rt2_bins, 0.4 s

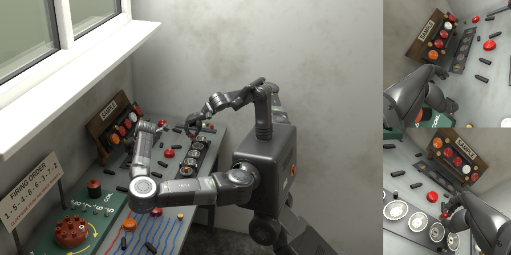R 462 -218 113, 5 2 -100, 97 22 5, 10, tips 15 35 124, 23 61 125, 5 58 125, -11 43 56, -22 42 51. L 539 121 154, 0 0 -100, -87 50 0, 74, tips 15 -2 124, 24 -91 125, 6 -91 125, -10 -40 66, -21 -39 60. Base. Camera -294 1261 1132, 39 -77 -51, -88 -47 2

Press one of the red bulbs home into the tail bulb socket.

0 105 153 106 129 125 172 255 128 128 128 128 128 128 128 128 128 128 128 128 128 128 128 128 128 128 128 128 128 57 128 128 128 128 128 128 128 128 128 128 128 128 128 128 128 128 128 128
